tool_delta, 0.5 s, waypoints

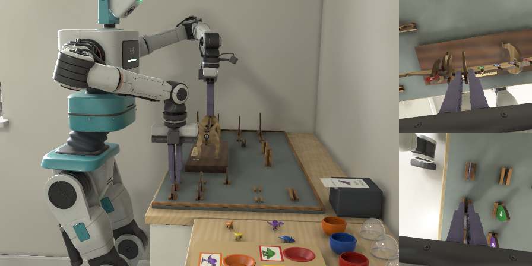R -66 422 1357, 1 100 9, 100 0 -8, 6. L 42 290 1764, 0 100 -1, -7 -1 -100, 13. Base. Camera 466, 0 20 98, 100 -1 0

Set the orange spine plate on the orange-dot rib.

R502501486500500500494 L500500487500500500510 B500500500
